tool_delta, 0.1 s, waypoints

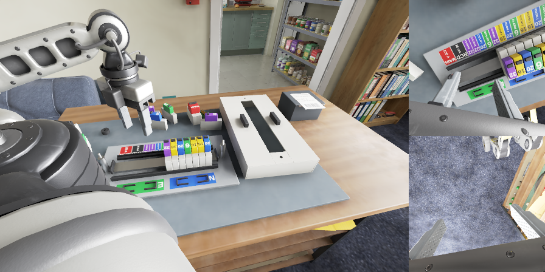R 430 110 -183, 0 100 0, -66 0 75, 110. L -168 272 360, 0 100 0, 89 0 -45, 55. Base. Head 49 40. Camera 411, 0 64 77, 100 0 0

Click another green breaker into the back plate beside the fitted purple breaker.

R500500500 L499493501500500490500 B500500500 E500500
